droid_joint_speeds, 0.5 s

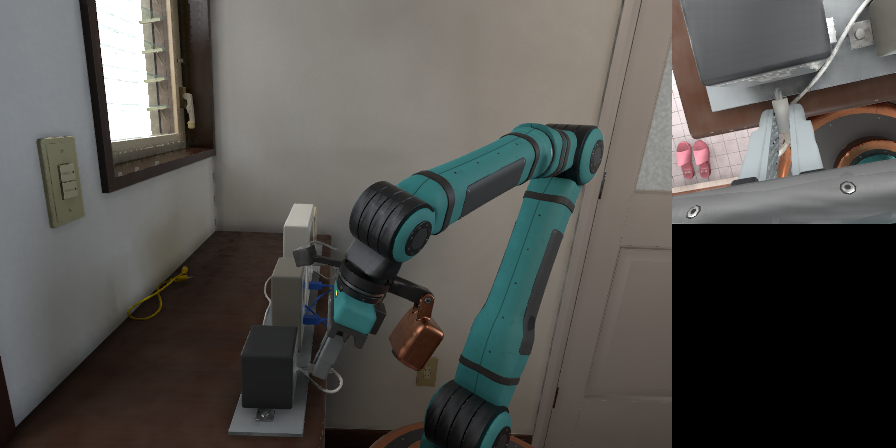R joints -79 -30 132 -15 63 -133, 179 332 52, 28 23 -93, 61 -79 -1, 11. Camera -121 713 390, 58 -77 -27, -79 -61 4

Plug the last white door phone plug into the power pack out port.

[0.07, 0.05, -0.04, 0.06, 0.03, -0.09, 1.00]
